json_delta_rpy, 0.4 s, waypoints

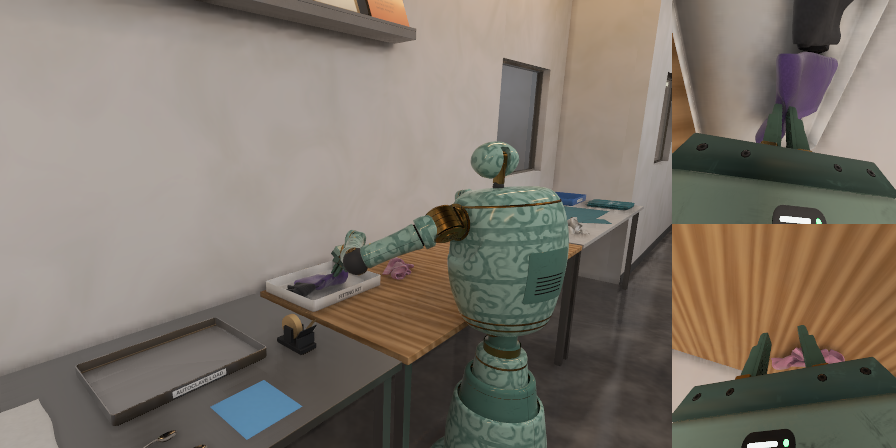R 520 -237 192, 26 -1 -97, -73 65 -21, 38. L 605 360 91, 56 17 -81, 78 23 58, 8. Base. Camera -959 1158 706, 87 -45 -22, -46 -89 -1

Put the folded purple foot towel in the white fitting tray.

{"right": {"position": {"x": 0.0, "y": -0.2, "z": 0.0}}, "left": {"position": {"x": -24.4, "y": -7.0, "z": -25.8}, "rotation": {"roll": -1.2, "pitch": 4.7, "yaw": -0.4}, "grip": 0.05}, "base": {"forward": 0.2, "left": 0.0, "turn_left": 0.0}}
